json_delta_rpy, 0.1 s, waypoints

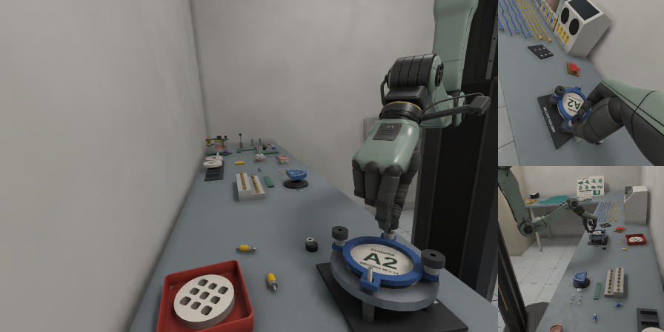R 554 138 113, 0 0 -100, 98 17 0, 8, tips 20 38 149, 21 77 150, 8 54 76, -14 51 68. Camera 929 355 317, -44 -86 -25, -88 48 -8

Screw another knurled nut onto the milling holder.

{"arm": {"position": {"x": -0.1, "y": 0.1, "z": -6.0}, "grip": 0.00, "thumb": {"thumb_x": 0.8, "thumb_y": 10.6, "thumb_z": -3.2}, "index": {"index_x": 1.6, "index_y": -11.8, "index_z": -3.1}, "middle": {"middle_x": 0.0, "middle_y": -0.8, "middle_z": 0.6}, "ring": {"ring_x": 0.0, "ring_y": -0.8, "ring_z": 0.5}}}
